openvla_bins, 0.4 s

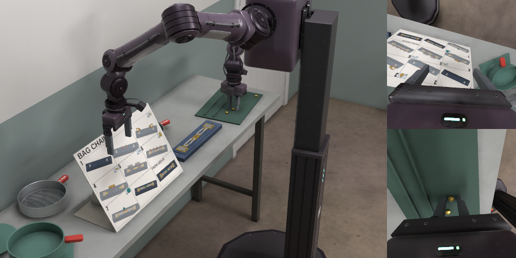R 184 -101 2641, 2 87 50, 86 24 -46, 26. L -242 42 1880, 2 87 50, -38 47 -80, 110. Base. Camera 1259, -2 -87 -50

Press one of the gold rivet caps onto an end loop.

129 130 129 128 128 128 0 128 128 128 128 128 128 255 128 128 128
